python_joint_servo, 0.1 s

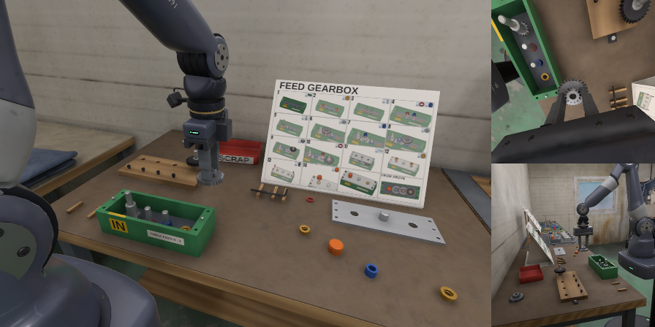R joints 13 21 108 0 50 76, 398 -80 128, 1 -1 -100, 100 1 1, 30. Torso joints 542. Base. Camera -19 -273 394, 85 24 -48, 28 -96 2
arm.servo_j([0.233, 0.369, 1.886, -0.004, 0.878, 1.335])
arm.gripper.move(0.030)
torso.move(0.542)
base.move(0.000, 0.000, 0.000)

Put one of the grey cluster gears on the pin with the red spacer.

arm.servo_j([0.124, 0.259, 1.982, 0.000, 0.897, 1.441])
arm.gripper.move(0.001)
